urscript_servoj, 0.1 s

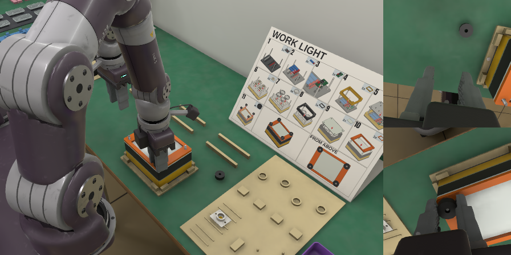R joints -27 13 38 113 1 15 -143, 317 -55 895, 0 1 -100, 18 98 1, 25. L joints -2 11 34 114 0 20 2, 359 180 921, 0 0 -100, 1 -100 0, 34. Torso joints 721. Base. Camera -6 -555 1543, 48 56 -67, 76 -65 0
servoj([-0.4782, 0.2278, 0.6687, 1.9738, 0.0176, 0.2646, -2.4948]) # right
rq_move(188) # right
servoj([-0.0303, 0.2006, 0.5913, 1.9891, 0.0043, 0.3568, 0.0376]) # left
rq_move(163) # left
set_torso([0.721])
set_base([0.000, 0.000, 0.0000])

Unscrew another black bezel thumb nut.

servoj([-0.4755, 0.2221, 0.6746, 1.9729, 0.0282, 0.2584, -2.7814]) # right
rq_move(148) # right
